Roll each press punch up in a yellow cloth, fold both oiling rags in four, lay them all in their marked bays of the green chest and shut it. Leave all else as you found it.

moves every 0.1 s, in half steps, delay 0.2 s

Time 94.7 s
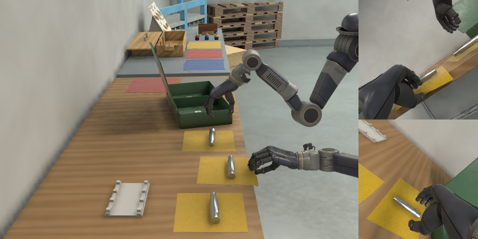C522 R536645617500600500400500506050t515514624i521579626m504579625r488580622l472581609e618647616 L560672557424564508564577493019t515466625i521432626m504433625r487432622l473431609e650646481

Li500491500m500491500r501490500l501490500
Li500486501m500489502r501486502l502489500
Li500486501m500488502r501486501l503489499
Li500486500m500488501r500486500l501492499
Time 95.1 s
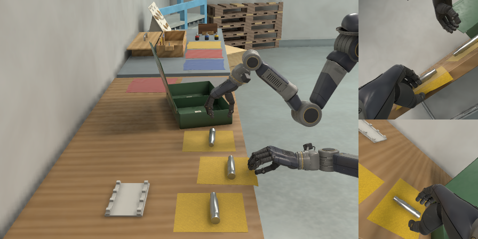C522 R536645617500600500400500506050t515514624i521579626m504579625r488580622l472581609e618647616 L560672557424564508564577493027t515466625i521424626m504425626r488423623l473422609e650646481

Li500486499m500489500r500487499l500494499
Li500488499m500490499r499487499l500496500
Li500491499m500490499r500491499l500497500
Lm500490498r500495499l500497500
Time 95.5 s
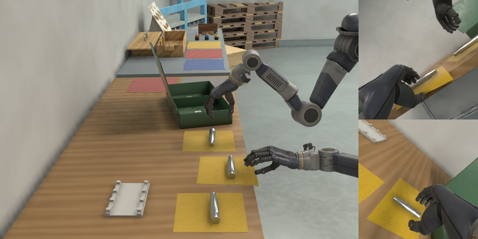C522 R536645617500600500400500506050t515514624i521579626m504579625r488580622l472581609e618647616 L560672557424564508564577493043t515466625i521406626m504411627r488406623l474414608e650646481

Ll499496499
Ll499496499
Ll499496499
hold
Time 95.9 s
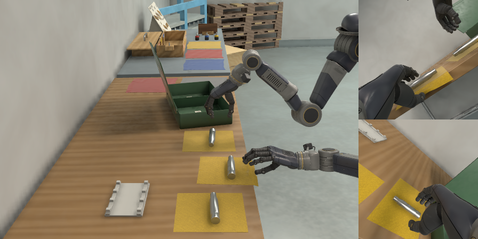C522 R536645617500600500400500506050t515514624i521579626m504579625r488580622l472581609e618647616 L560672557424564508564577493050t515466625i521401626m504401625r488401622l474409608e650646481

Ll500498500
Ll500498499
L504500501l499496499
L506502499l499496498
L507506500
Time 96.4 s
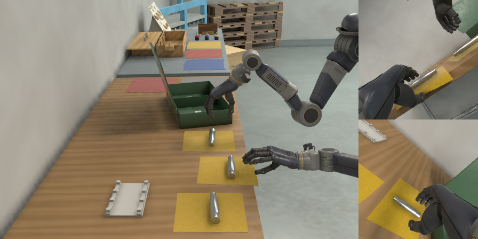C522 R536645617500600500400500506050t515514624i521579626m504579625r488580622l472581609e618647616 L560672557424564508564577493050t515466625i521401626m504401625r488401622l473406607e650646481

L507508500
L509510501
L507510500
L504512501
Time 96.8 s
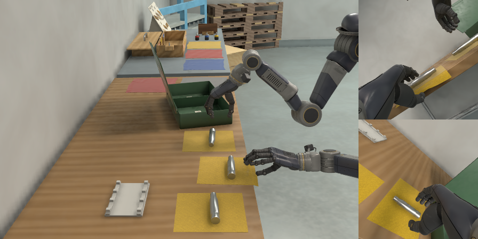C522 R536645617500600500400500506050t515514624i521579626m504579625r488580622l472581609e618647616 L561673557424564508564577493050t515466625i521401626m504401625r488401622l473404606e650646481

L499512502
L493510503
L490506501
L489504502
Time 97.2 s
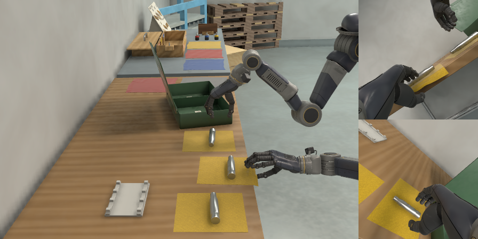C522 R536645617500600500400500506050t515514624i521579626m504579625r488580622l472581609e618647616 L561676557424564508564577493050t515466625i521401626m504401625r488401622l473404606e649646481

L487500501
L489498502
L492492502
L496488502
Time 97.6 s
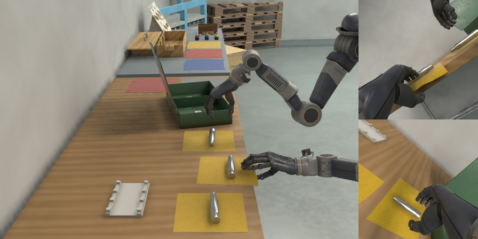C522 R536645617500600500400500506050t515514624i521579626m504579625r488580622l472581609e618647616 L558677557424564508564577493050t515466625i521401626m504401625r488401622l473403606e649647482

L499484502
L500484500e508502503
L503484499
L502484501
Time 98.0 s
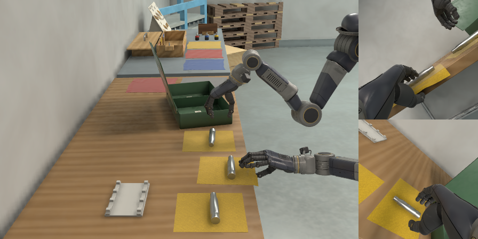C522 R536645617500600500400500506050t515514624i521579626m504579625r488580622l472581609e618647616 L557674557424564508564577493050t515466625i521401626m504401625r488401622l473403606e649647483

L502486501
L502488501
L503488499
L503490499
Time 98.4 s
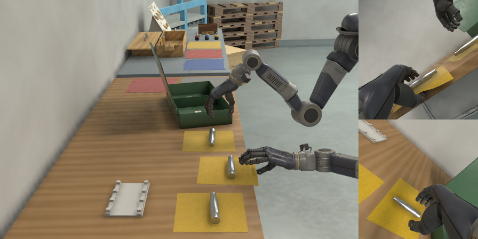C522 R536645617500600500400500506050t515514624i521579626m504579625r488580622l472581609e618647616 L557672557424564508564577493050t515466625i521401626m504401625r488401622l473403606e650647482

L502492501
L502494501
L502496501
hold
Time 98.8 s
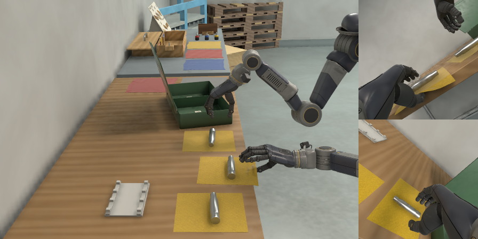C522 R536645617500600500400500506050t515514624i521579626m504579625r488580622l472581609e618647616 L557670557424564508564577493050t515466625i521401626m504401625r488401622l472403606e650647482

hold
Li500506501m500513500r500511501l498503502
Li501515502r499514501l496510504
Li503512502m498506503r497513501l497512504
Li503515501m500514498r497511501l498511503
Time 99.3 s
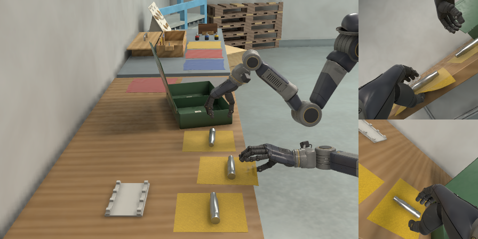C522 R536645617500600500400500506050t515514624i521579626m504579625r488580622l472581609e618647616 L557670557424564508564577493044t515466625i521405626m504409625r488407622l471405607e650647482

Li501515500m500514498r499510501l500509502
Li500514499m501514497r500510500l501508501
Li499514498m500513496r501510500
Li498514497m500513495r501510500l501504500
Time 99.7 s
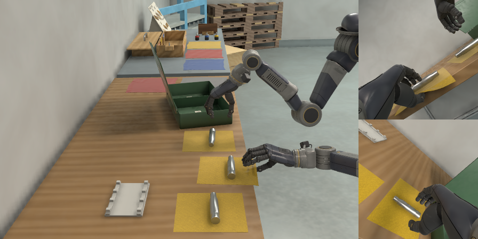C522 R536645617500600500400500506050t515514624i521579626m504579625r488580622l472581609e618647616 L557670557424564508564577493026t515466625i524425628m504425624r485422624l469419611e650647482

Li498514496m501512495r501510499l501503500
Li499513496m501512494r501510499l501503500
Li499513495m501511494r501509498l501503499
Li499513494m500511493r501506499
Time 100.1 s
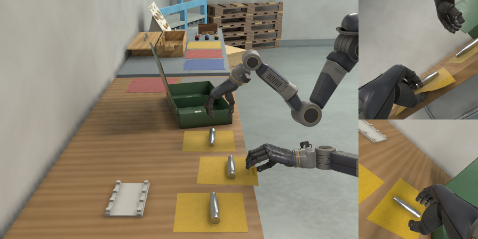C522 R536645617500600500400500506050t515514624i521579626m504579625r488580622l472581609e618647616 L557670557424564508564577493009t515466625i522443624m504440619r486435623l470425611e650647482

Lt500497500i500494504m499492509r501505499l502493498
Lt500495500i500491506m499488512r500505500l502501499
Lt500494500i500493505m500490510r500505500l501502499
Lt500494500i500503501m500500503r500505500
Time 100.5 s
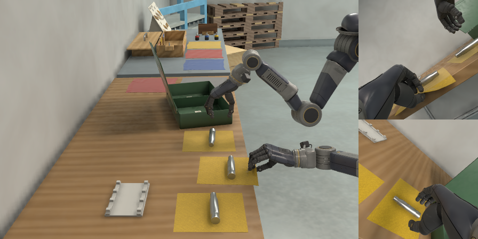C522 R536645617500600500400500506050t515514624i521579626m504579625r488580622l472581609e618647616 L557670557424564508564577493003t515465625i521449623m504445620r487444621l472423610e650647482

Lt500494500i500506500m500504501r500505500l500505500
Lt500494500i500506499m500505500r500505500l500505500
Lt500493499i500507498m500506499l500505500
Lt500495499i499505499m500506500l500505500
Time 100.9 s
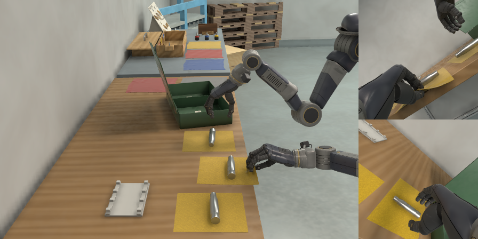C522 R536645617500600500400500506050t515514624i521579626m504579625r488580622l472581609e618647616 L557669557424564508564577493001t515460625i522447627m504442626r487450622l472430609e650647482

L500498500t500498499m500505500l500505500
L499494502499500497500m500505500l500506500
L496492502501500496500m500506500l501506500
L494488501500500493500t502483494i499510496m500503498l501512500
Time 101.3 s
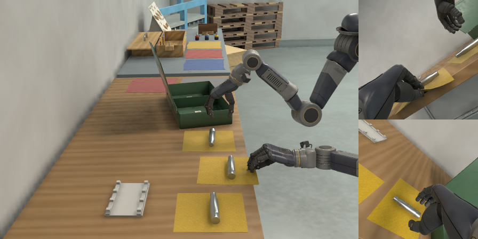C522 R536645617500600500400500506050t515514624i521579626m504579625r488580622l472581609e618647616 L557669557424564508564576493000t514460626i521448626m504448626r487453622l472436609e650647482

L493484500499500490500t504470487i498516493m501505496l501512500
L489480502498500489500t506459480i498521490m501507494
L489478502498500489500i496519491m501508495
L489478502499500487500t505462481
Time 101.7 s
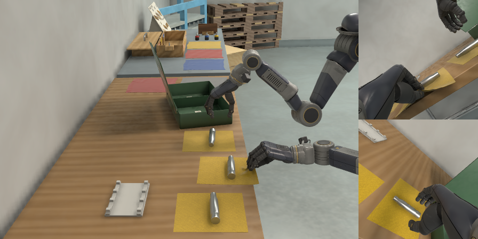C522 R536645617500600500400500506050t515514624i521579626m504579625r488580622l472581609e618647616 L555667557428569507569572493000t514460625i524452625m504450625r487453622l472449610e649648483

L487480501499500487500e493512517
L486480503497500486500
L483482503499500483500
L483484503499500480500
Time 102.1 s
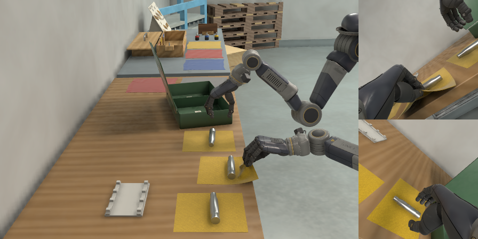C522 R536645617500600500400500506050t515514624i521579626m504579625r488580622l472581609e618647616 L552662557437577506577564492000t513458625i522450626m503449625r487453622l473451609e648650486

L481484504497500479500
L481486504497500479500
L481490504497500479500
L480492501497500479500
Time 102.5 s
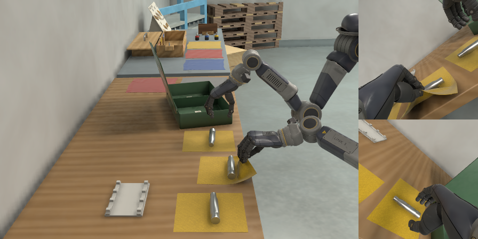C522 R536645617500600500400500506050t515514624i521579626m504579625r488580622l472581609e618647616 L548660558448585505585552491000t513457625i522450626m503449625r487453622l473451609e639651490

L479492503497500479500
L479494503498500477500
L479496503498500477500
L479498503497500479500
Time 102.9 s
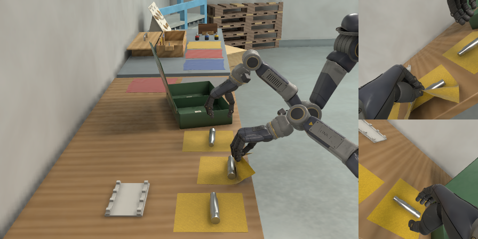C522 R536645617500600500400500506050t515514624i521579626m504579625r488580622l472581609e618647616 L544659558463593504593537490000t513457625i522450626m503449625r487453622l473451609e626647492

L481500504497500479500
L483502503497500479500
L484504502498498482500
L486506500499498487500
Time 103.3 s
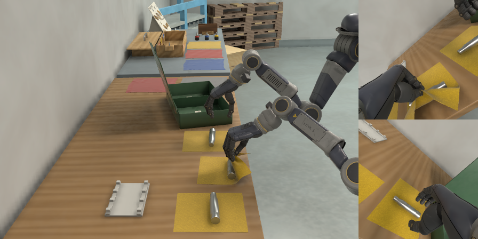C522 R536645617500600500400500506050t515514624i521579626m504579625r488580622l472581609e618647616 L540659559480598502597520490000t513457625i522450626m503449625r487453622l473451609e615641493

L490506501499500490500
L492506502499500490500
L493504503498500492500
L497502501499500494500
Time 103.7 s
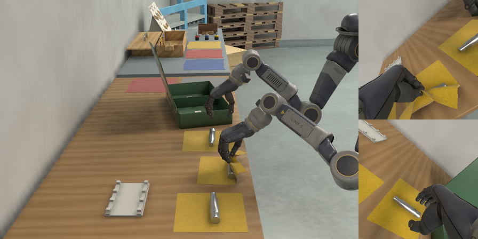C522 R536645617500600500400500506050t515514624i521579626m504579625r488580622l472581609e618647616 L537661559490600501599510490000t513457625i522449626m503449625r487453622l473451609e610639495

L500502500499500497500
L500500500
hold
L502498501500500500500
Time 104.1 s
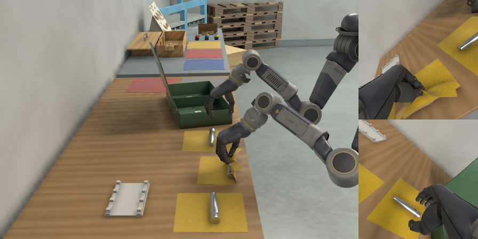C522 R536645617500600500400500506050t515514624i521579626m504579625r488580622l472581609e618647616 L536662559494600501599506490000t513457625i522449626m503449625r487453622l473451609e609638495

hold
hold
hold
hold
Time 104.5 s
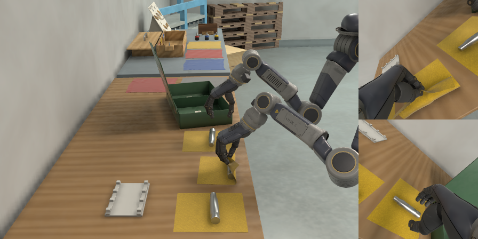C522 R536645617500600500400500506050t515514624i521579626m504579625r488580622l472581609e618647616 L536662559495600501599505490000t513457625i522449626m503449625r487453622l473451609e609638495

hold
hold
hold
hold
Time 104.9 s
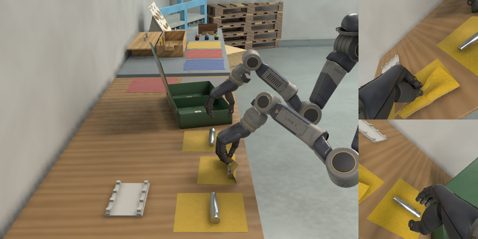C522 R536645617500600500400500506050t515514624i521579626m504579625r488580622l472581609e618647616 L536661559495600501599505490000t513457625i522449626m503449625r487453622l473451609e609638495

hold
hold
hold
hold
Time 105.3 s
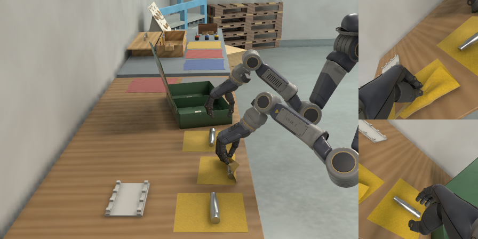C522 R536645617500600500400500506050t515514624i521579626m504579625r488580622l472581609e618647616 L536661559495600501599506490000t513457625i522449626m503449625r487453622l473451609e609638495

hold
hold
hold
hold
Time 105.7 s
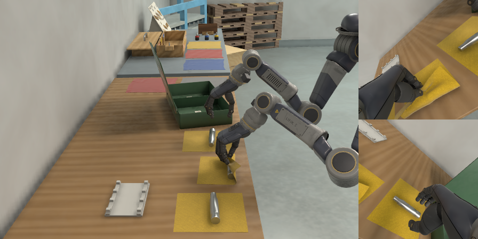C522 R536645617500600500400500506050t515514624i521579626m504579625r488580622l472581609e618647616 L536661559495600501599506490000t513457625i522449626m503449625r487453622l473451609e609638495

hold
hold
hold
hold
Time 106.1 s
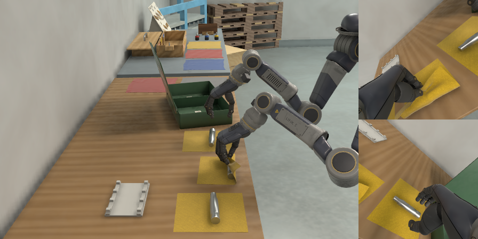C522 R536645617500600500400500506050t515514624i521579626m504579625r488580622l472581609e618647616 L536661559495600501599506490000t513457625i522449626m503449625r487453622l473451609e609638495

hold
hold
hold
hold
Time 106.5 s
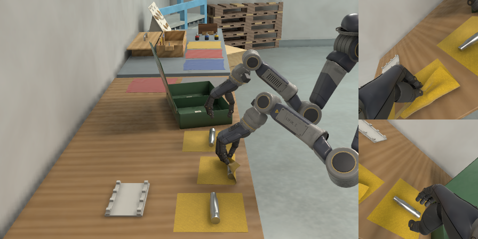C522 R536645617500600500400500506050t515514624i521579626m504579625r488580622l472581609e618647616 L536661559495600501599505490000t513457625i522449626m503449625r487453622l473451609e609638495

hold
hold
hold
hold
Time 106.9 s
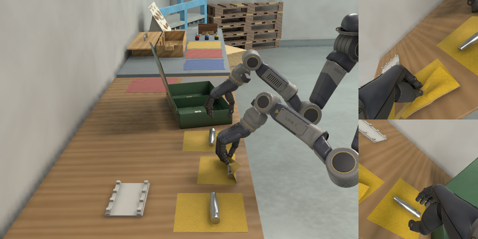C522 R536645617500600500400500506050t515514624i521579626m504579625r488580622l472581609e618647616 L536661559495600501599506490000t513457625i522449626m503449625r487453622l473451609e609638495

hold
hold
hold
hold
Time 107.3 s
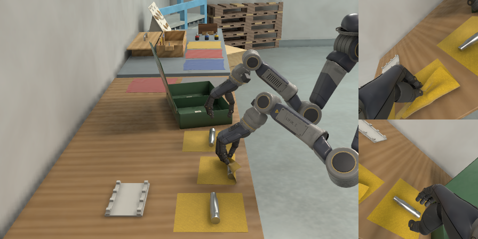C522 R536645617500600500400500506050t515514624i521579626m504579625r488580622l472581609e618647616 L536661559495600501599506490000t513457625i522449626m503449625r487453622l473451609e609638495

L502498501499500497500
L500500500499500494500
L497502501498500492500
L497504501499500490500
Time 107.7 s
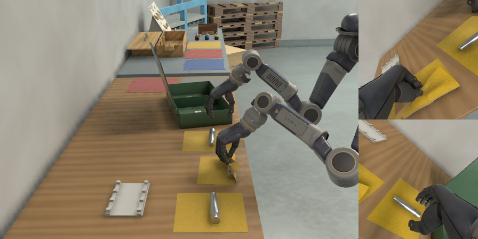C522 R536645617500600500400500506050t515514624i521579626m504579625r488580622l472581609e618647616 L536661559496600500599504490000t513457625i522449626m503449625r487453622l473451609e608637495

L497504501499500487500
L497502501498500484500
L496502502498500484500e476478508
L498502503499500487500
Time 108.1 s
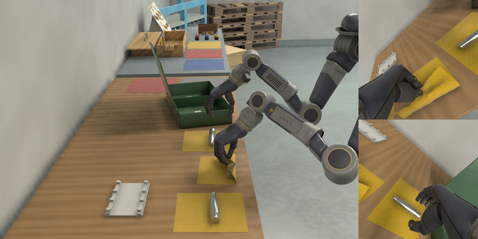C522 R536645617500600500400500506050t515514624i521579626m504579625r488580622l472581609e618647616 L535663559505600499599495490000t513456625i522449626m503449625r487453622l473451609e604634497

L497502501499500490500
L499502502498500492500
L500500500499500494500
L500500500501500496500
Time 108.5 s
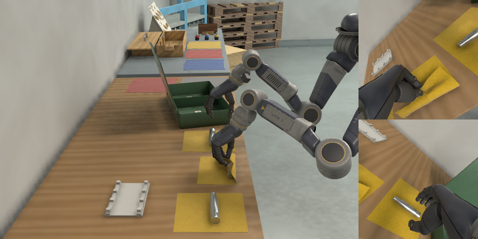C522 R536645617500600500400500506050t515514624i521579626m504579625r488580622l472581609e618647616 L535663559514599499598486490000t513456625i522449626m503449625r487453622l473451609e601631498

L502500501499500497500
hold
hold
hold
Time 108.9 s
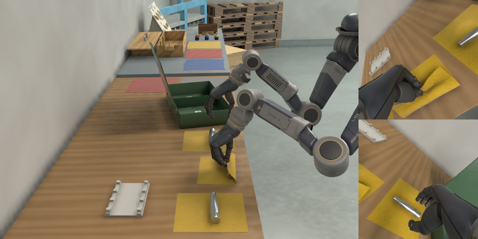C522 R536645617500600500400500506050t515514624i521579626m504579625r488580622l472581609e618647616 L534664559517598498598483490000t513456625i522449626m503449625r487453622l473451609e600631499

hold
hold
Li497518492m501506497r500498500l500499500
Li498493502m501493500r501493500l500494500
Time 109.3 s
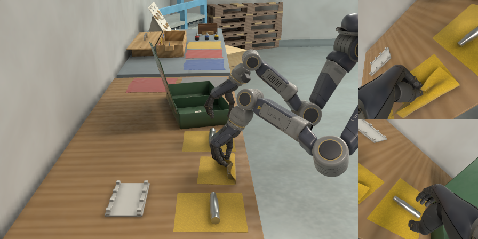C522 R536645617500600500400500506050t515514624i521579626m504579625r488580622l472581609e618647616 L534664559517598498598483490000t513456625i522449626m503449625r487453622l473451609e600631499

Ll496488503
Li498493501m501493499r501493500l497488503
Li499494501m501493499r501491501l498487502
Li499494500m501493499r501491501l499487500
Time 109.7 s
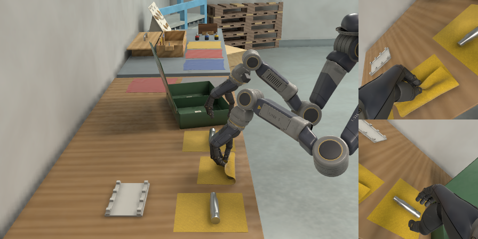C522 R536645617500600500400500506050t515514624i521579626m504579625r488580622l472581609e618647616 L535664559517598498598483490000t514445621i521436629m504438627r488447621l470442612e600631499

Li499494500m500491500r500490502l500487500
Li499494499m500490500r500490501l501487499
Li499494499m500490500r500490501l501487498
Li499494499m500490500r500490500l502488497
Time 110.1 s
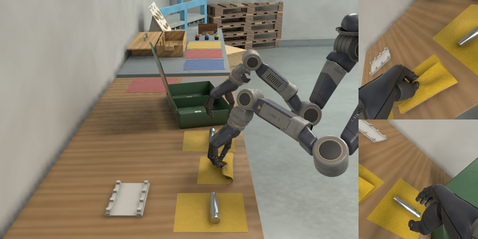C522 R536645617500600500400500506050t515514624i521579626m504579625r488580622l472581609e618647616 L534664559517599498598483490000t515432614i521421629m504426626r489435623l469425612e600631499

Li499494499m500489500r499490500l503488496
Li500494498m500489499r499490500l502491497
Li500494498m500492499r499490499
Li500495498r500490499l499495498
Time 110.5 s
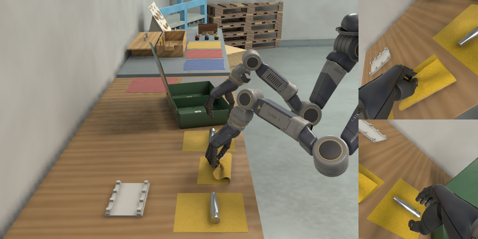C522 R536645617500600500400500506050t515514624i521579626m504579625r488580622l472581609e618647616 L534664559517598498598483490000t517425609i521411628m504413626r488422624l473412609e600631499

Li500499499r500490498
Lr500493499
hold
hold
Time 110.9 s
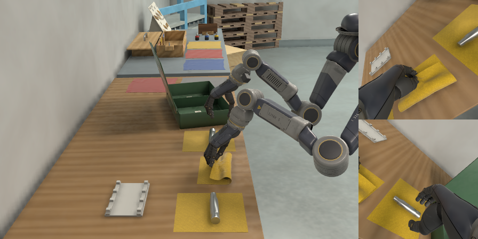C522 R536645617500600500400500506050t515514624i521579626m504579625r488580622l472581609e618647616 L534664559517598498598483490000t519422606i521407625m504407625r488409622l472407608e600631499

Ll500498499
L502492501501500503500
L502486501501500506500
L503480499500500507500
L506476499502500508500
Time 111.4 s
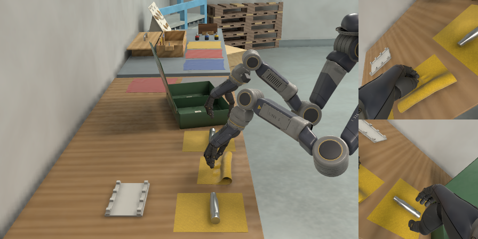C522 R536645617500600500400500506050t515514624i521579626m504579625r488580622l472581609e618647616 L534662559515599499598485490000t519422606i521407625m504407625r488407622l473408608e600631499

L512472501503500514500
L519474501501500520500
L525482502502500526500
L526488501503500528500e538526480
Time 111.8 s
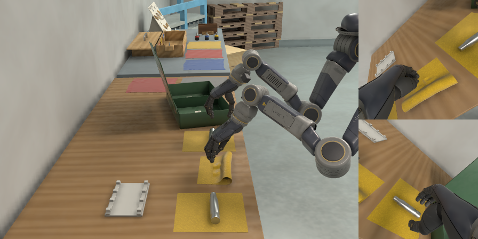C522 R536645617500600500400500506050t515514624i521579626m504579625r488580622l472581609e618647616 L535658559507600500599493490000t519422606i521407625m504407625r488407622l473408608e603632496

L529492500502500530500e544528481
L531494501503502528500e548532486
L528496502503502524500e546530490
L523496501503500521500
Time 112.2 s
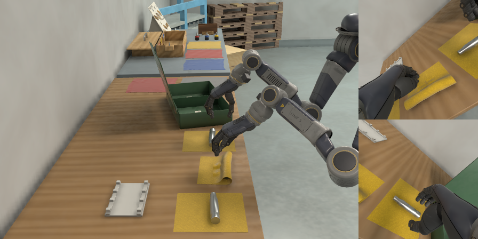C522 R536645617500600500400500506050t515514624i521579626m504579625r488580622l472581609e618647616 L540655559485599501598515490000t519422606i521407625m504407625r488407622l473408608e613639492

L519496501501500517500
L516496501500500514500
L512498503502500511500
L511498502502500508500
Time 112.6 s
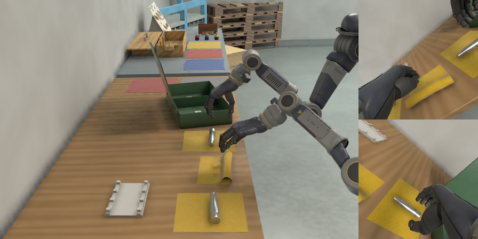C522 R536645617500600500400500506050t515514624i521579626m504579625r488580622l472581609e618647616 L544654559470595503595530490000t519422606i521407625m504407625r488407622l473408608e621644491

hold
hold
hold
hold
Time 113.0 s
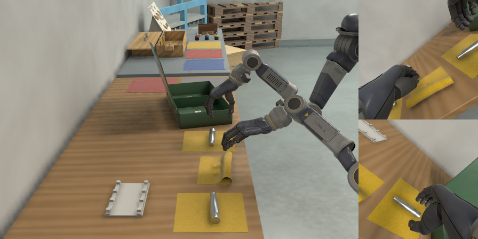C522 R536645617500600500400500506050t515514624i521579626m504579625r488580622l472581609e618647616 L545654560466594504593535490000t519422606i521407625m504407625r488407622l473407608e624646491

Lt501499500i500499500
Lt508501502i501491498m500496500r500499500
Lt519498499i502475492m500485500r499490499l498495498
Lt528491490i504463482m500464495r498475495l495489495
Lt527483479i504466480m500449480r496458483l490477485
Lt516480474i503475480m500460478r496463479l490476481
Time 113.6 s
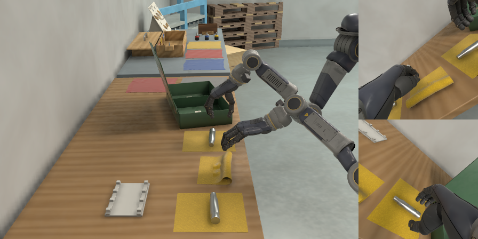C522 R536645617500600500400500506050t515514624i521579626m504579625r488580622l472581609e618647616 L545654560466594504593534490013t534421607i523389621m504396626r487400621l472405607e623646491

Lt507484477i502487488r497482487l493484486
Lt500490486m500493493r498492492
Lr499495495l499497496
Ll499498497
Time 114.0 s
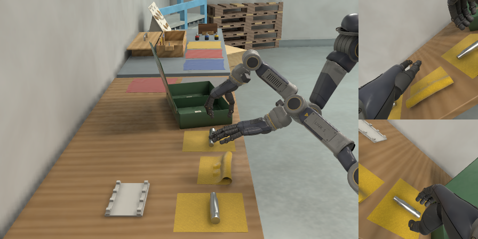C522 R536645617500600500400500506050t515514624i521579626m504579625r488580622l472581609e618647616 L545654560466594504593534490031t557399578i526357598m504348604r483360602l461380589e623646491

L502504501t499500500l499498497
L502510501501500503500
L503516499
L503520499499500504500
